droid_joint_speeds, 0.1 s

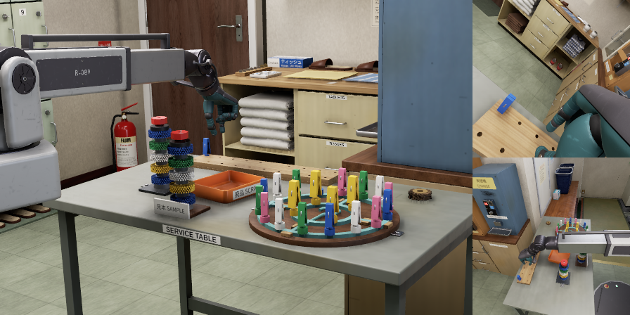R joints -20 85 205 -3 -48 5, 793 281 110, 0 -1 -100, 96 28 0, 8, tips 15 28 121, 15 67 123, 6 36 87, -8 32 78, -18 32 70. Torso joints 666. Base. Camera -477 -1365 542, 61 75 -24, 77 -63 -3

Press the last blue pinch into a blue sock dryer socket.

[-0.23, -0.01, 0.111, -0.19, -0.01, 0.31, 0.92, 0.000, 0.000, 0.000, 0.000, 0.000, 0.000, 0.000, 0.000, 0.000, 0.000, 0.000, 0.000, 0.000, 0.000, 0.000, 0.000, 0.000, 0.000, 0.00]
